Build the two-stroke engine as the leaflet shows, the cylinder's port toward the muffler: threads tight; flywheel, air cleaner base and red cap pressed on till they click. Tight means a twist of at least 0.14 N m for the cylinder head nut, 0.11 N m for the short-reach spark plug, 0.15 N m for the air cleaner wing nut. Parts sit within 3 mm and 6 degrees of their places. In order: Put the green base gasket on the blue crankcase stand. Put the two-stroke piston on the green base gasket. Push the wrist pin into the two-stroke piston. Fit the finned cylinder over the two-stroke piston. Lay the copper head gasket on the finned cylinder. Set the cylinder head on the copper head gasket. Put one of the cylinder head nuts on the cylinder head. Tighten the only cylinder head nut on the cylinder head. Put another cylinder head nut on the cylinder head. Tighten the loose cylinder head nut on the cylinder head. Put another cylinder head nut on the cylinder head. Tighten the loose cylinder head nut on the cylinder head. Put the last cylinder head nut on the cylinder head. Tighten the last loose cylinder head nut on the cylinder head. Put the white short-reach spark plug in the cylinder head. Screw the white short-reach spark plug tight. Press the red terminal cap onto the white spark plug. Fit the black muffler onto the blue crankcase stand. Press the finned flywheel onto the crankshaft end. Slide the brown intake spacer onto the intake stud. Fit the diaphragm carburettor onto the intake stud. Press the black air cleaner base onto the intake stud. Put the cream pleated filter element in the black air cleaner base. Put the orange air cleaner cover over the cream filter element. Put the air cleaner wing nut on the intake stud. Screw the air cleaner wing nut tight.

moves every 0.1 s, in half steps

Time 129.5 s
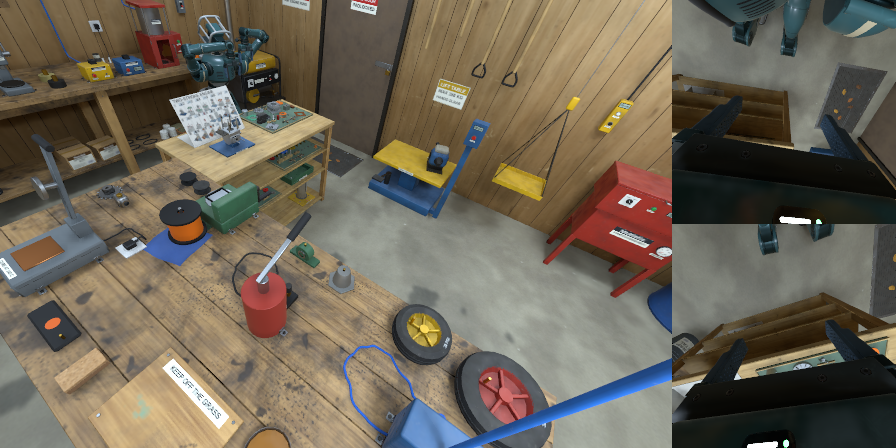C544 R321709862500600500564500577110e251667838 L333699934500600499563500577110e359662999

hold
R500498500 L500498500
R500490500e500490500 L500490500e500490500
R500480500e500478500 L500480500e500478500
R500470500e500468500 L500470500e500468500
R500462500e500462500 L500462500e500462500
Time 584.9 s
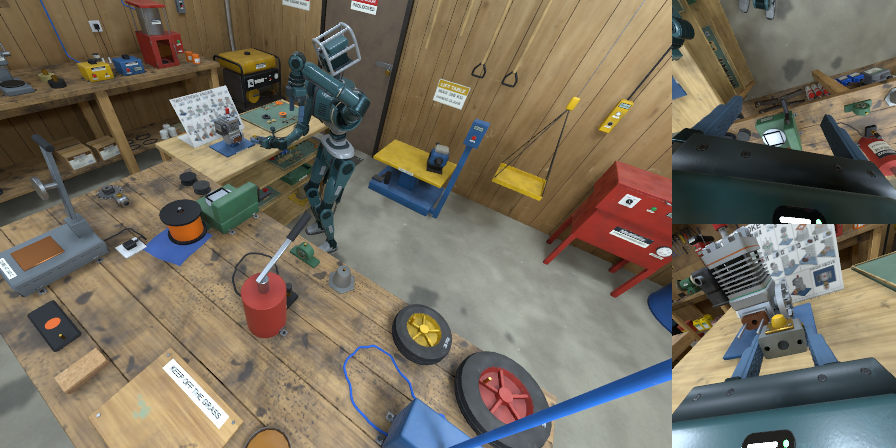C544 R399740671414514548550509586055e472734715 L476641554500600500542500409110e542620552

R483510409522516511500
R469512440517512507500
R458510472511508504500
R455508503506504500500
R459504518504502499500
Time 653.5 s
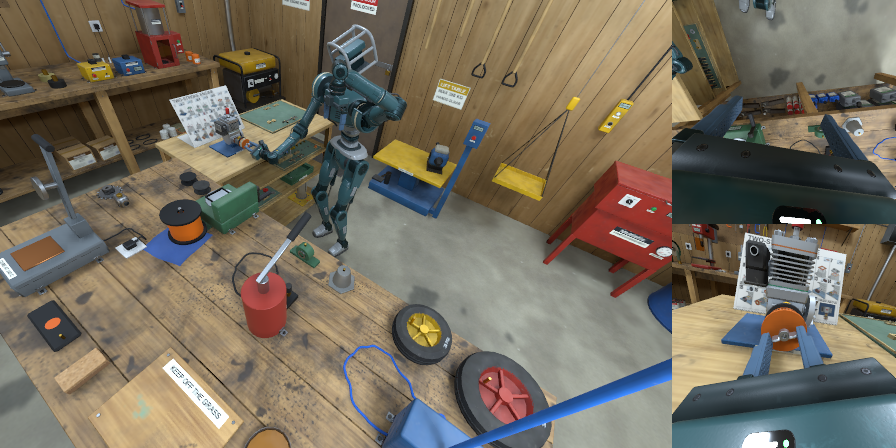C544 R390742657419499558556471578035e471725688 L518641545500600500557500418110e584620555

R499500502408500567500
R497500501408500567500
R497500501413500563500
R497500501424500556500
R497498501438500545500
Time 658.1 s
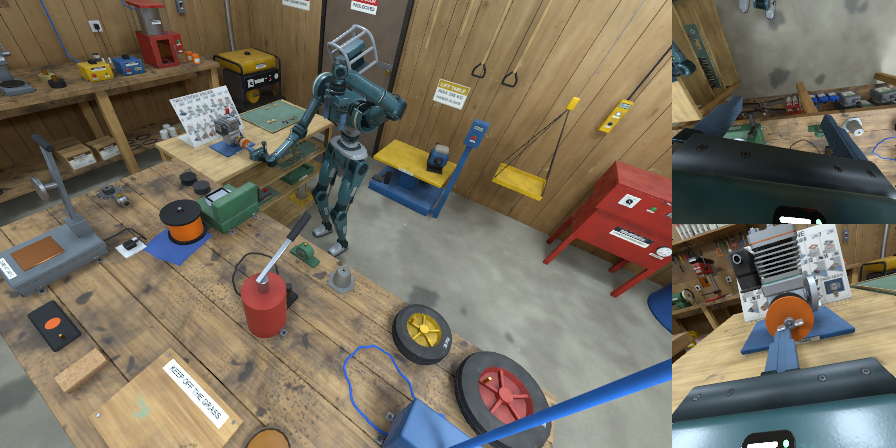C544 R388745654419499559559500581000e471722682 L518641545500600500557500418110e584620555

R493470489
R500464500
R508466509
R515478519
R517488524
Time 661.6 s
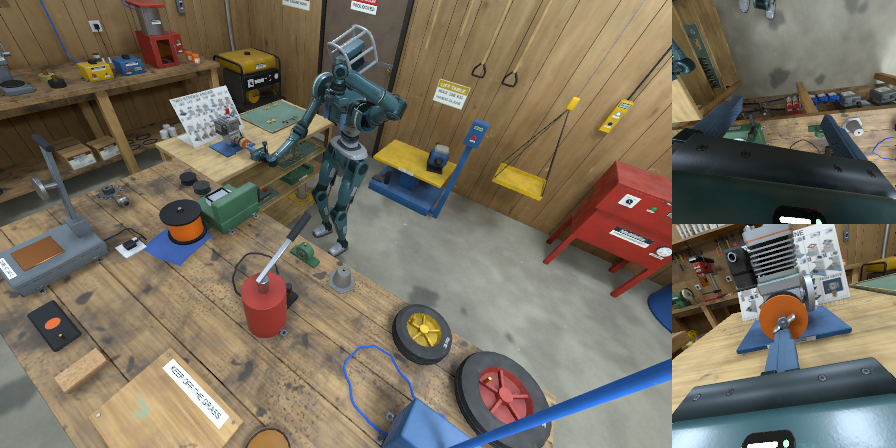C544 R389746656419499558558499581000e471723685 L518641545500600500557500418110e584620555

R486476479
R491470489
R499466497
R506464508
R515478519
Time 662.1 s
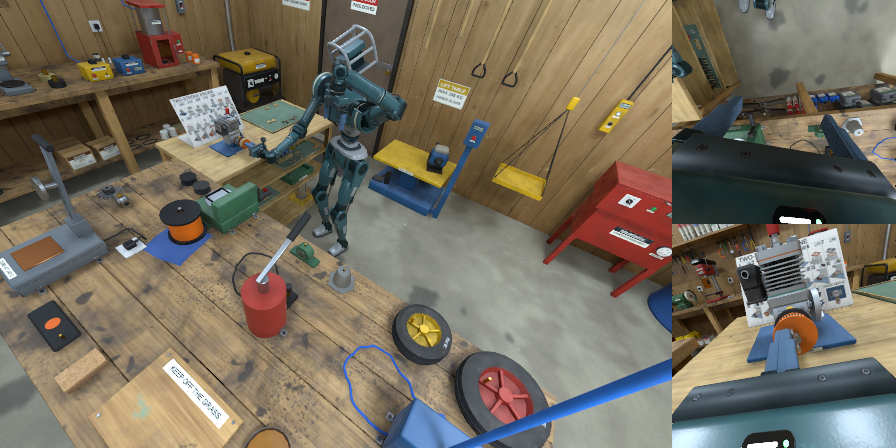C544 R389739655419499558558500581000e470723685 L518641545500600500557500418110e584620555

R517486524
R519498527
R519512527
R514524521
R508530513
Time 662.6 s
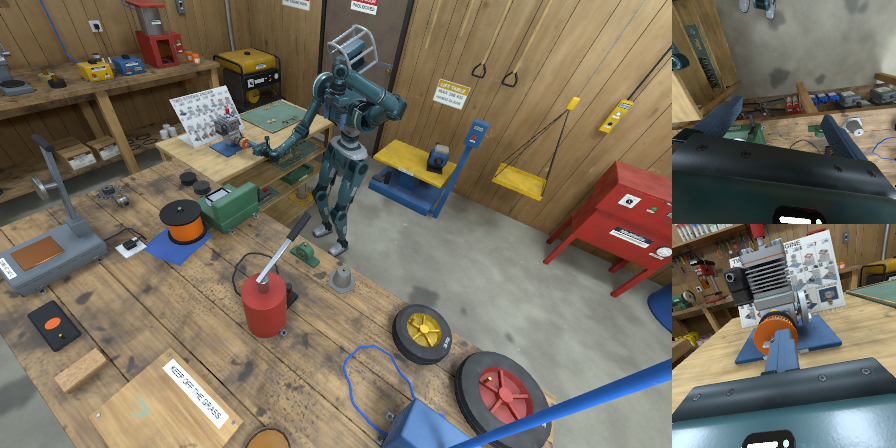C544 R393740661419499558558500581000e473727692 L518641545500600500557500418110e584620554

R501534503
R494536492
R487524481
R483514476
R482502471
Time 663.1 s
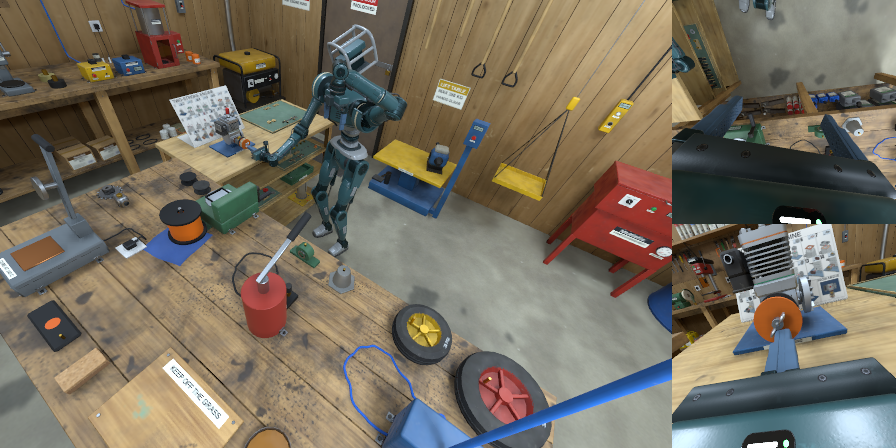C544 R390747657419499559559499581000e472724687 L518641545500600500557500418110e584620555

R479490473
R484476478
R492468487
R499464497
R506466508
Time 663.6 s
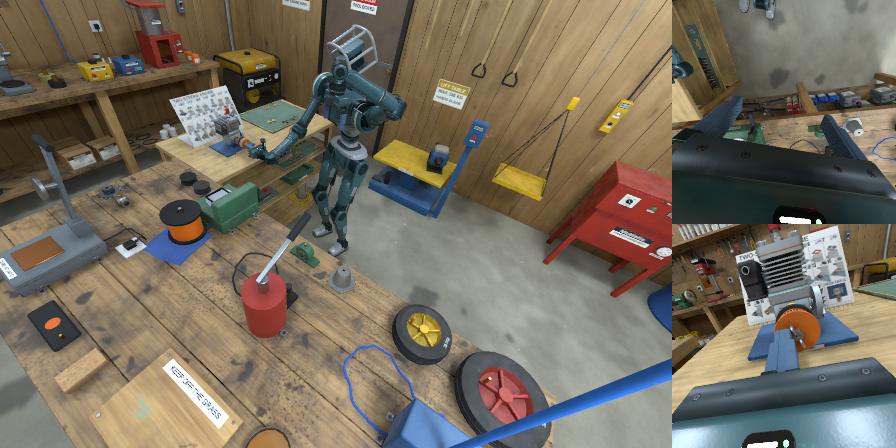C544 R388740654419499558558500581000e470722683 L518641545500600500557500418110e584620555

R515478519
R517486524
R517494524
R516502524
R514510521
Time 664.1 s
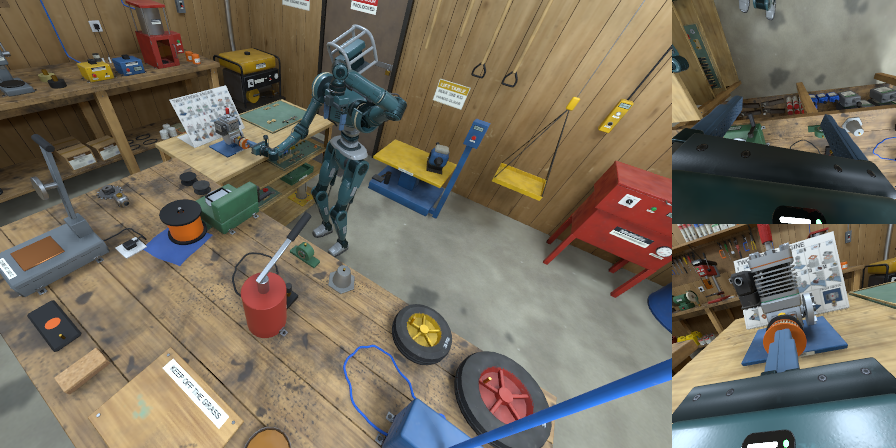C544 R391737658418499557557500582000e472726691 L518641545500600500557500418110e584620554

R513516519
R508520513
R507522511
R505522510
R504522508
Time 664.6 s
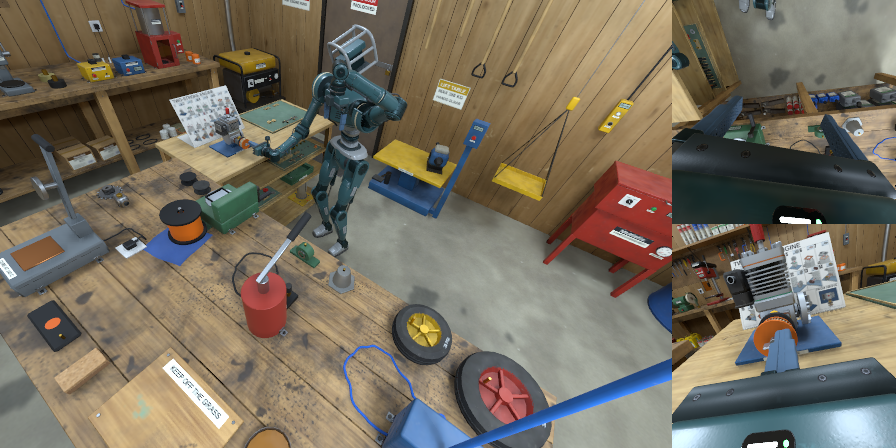C544 R393740661418498558558500582000e473727693 L518641545500600500557500418110e584620554

R503520505
R501520504
hold
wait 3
R501520503
R501522503
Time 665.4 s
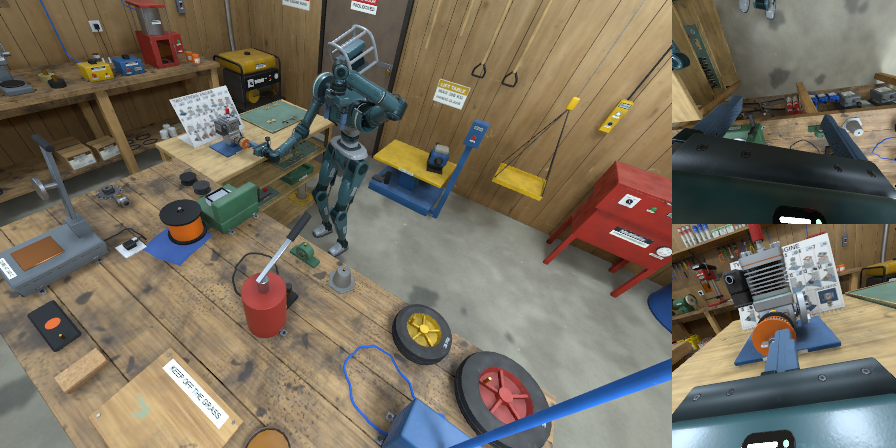C544 R393740661419497558558501581000e473727693 L518641545500600500557500418110e584620554

R501526503
R499528502
R499530502
hold
hold
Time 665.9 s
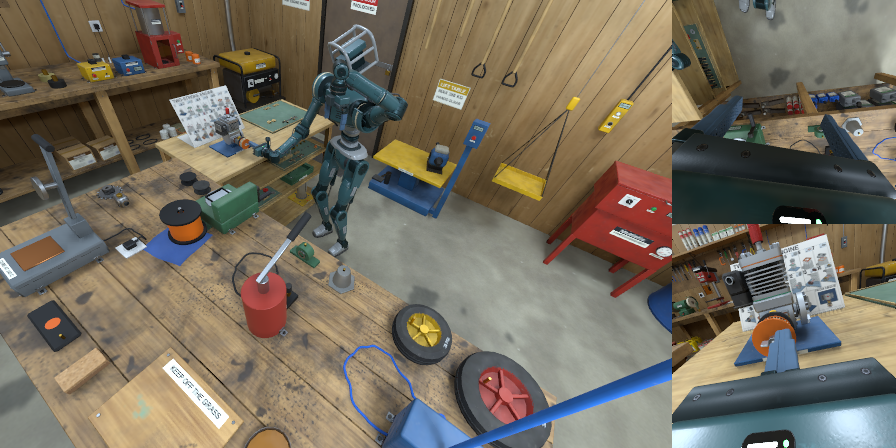C544 R393740661419496558558502581000e473727692 L518641545499600500557500418110e584620554

hold
hold
R499520502
R501514503
R501512503
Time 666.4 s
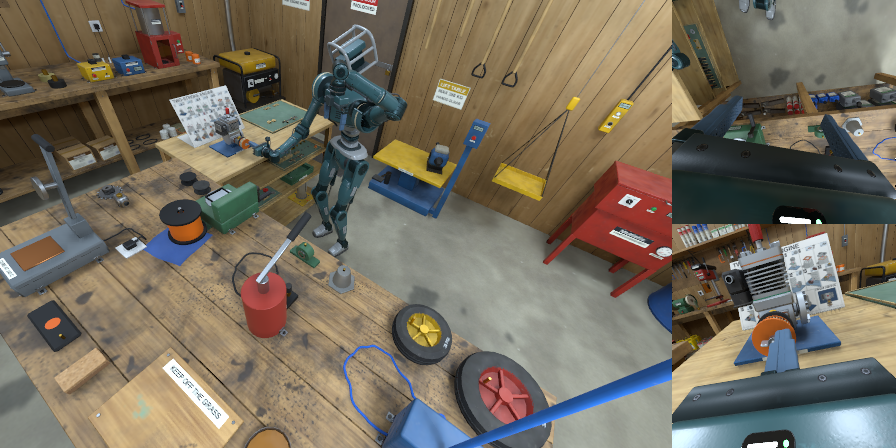C544 R393740661419497558558501581000e473727693 L518641545500600500557500418110e584620554

hold
hold
R507512498
R514512494
R523512486
R529508480499500496540
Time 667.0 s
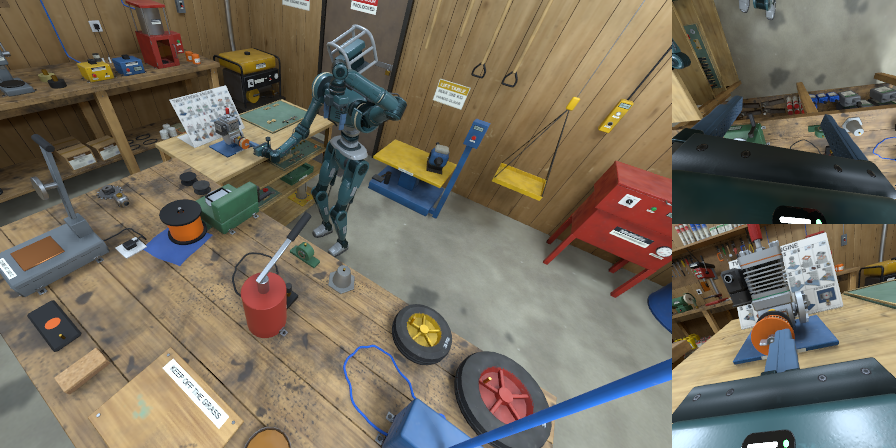C544 R394740660419498559559500581000e474728692 L517641545500600500557500418110e584620555

R536492473499500496540
R533462475499500497540
R531438476501498498540
R527422481500500500540e520504490
R521428486499500502540e522502484
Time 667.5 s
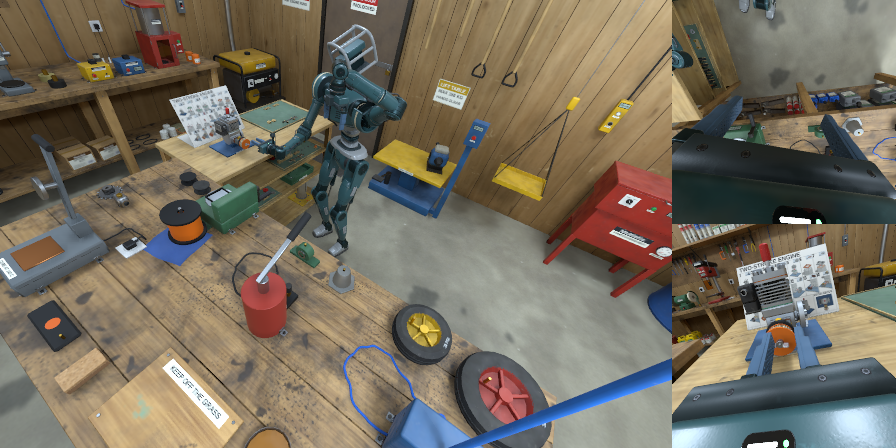C544 R403729654419500558558499581034e478729690 L518641545500600500557500418110e584620555

R516446488500500500540e520500483
R508472494502500501537e512500489
R503492499e504500495
hold
hold
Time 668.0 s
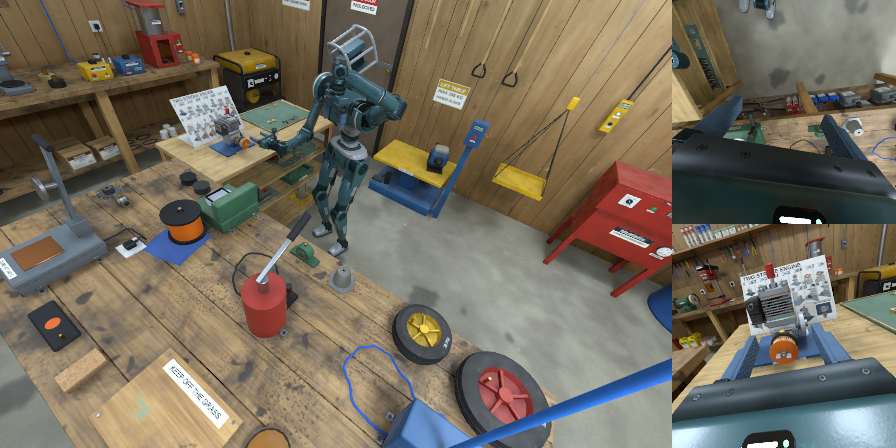C544 R405722652419499558558499581079e481729688 L518641545500600500557500418110e584620554

R500500500
hold
hold
hold
hold
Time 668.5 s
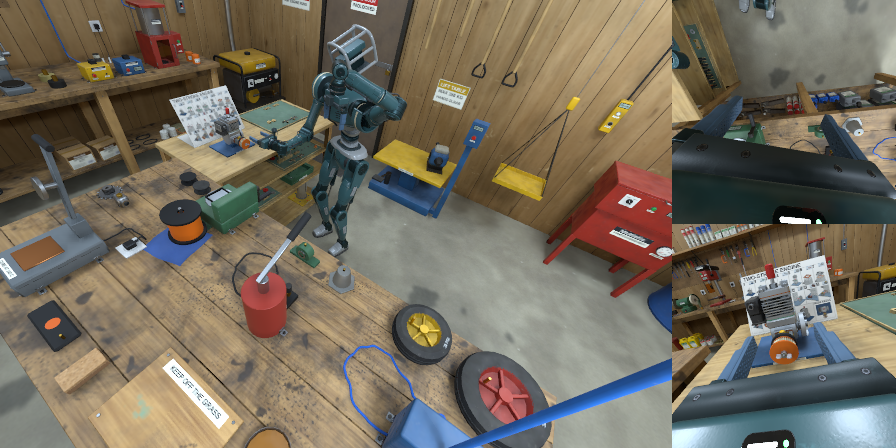C544 R405722652419499558558499581080e481729688 L518641545500600500557500418110e584620554

hold
hold
hold
hold
hold
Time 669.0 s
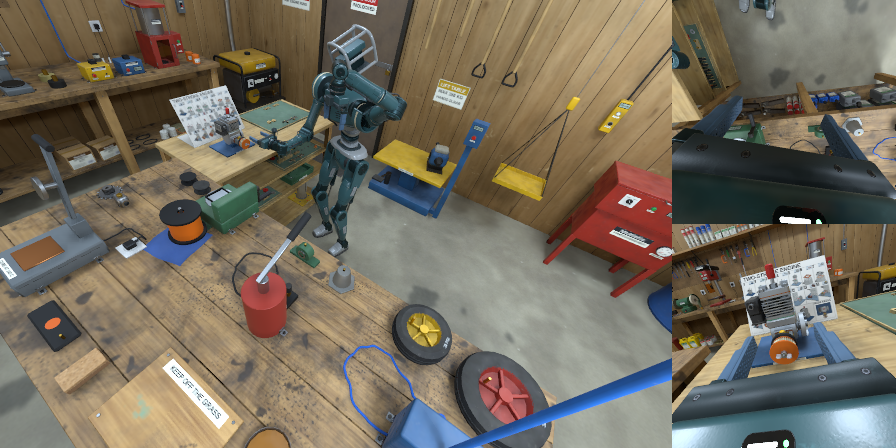C544 R405722652419499558558499581080e481729688 L518641545500600500557500418110e584620554

done
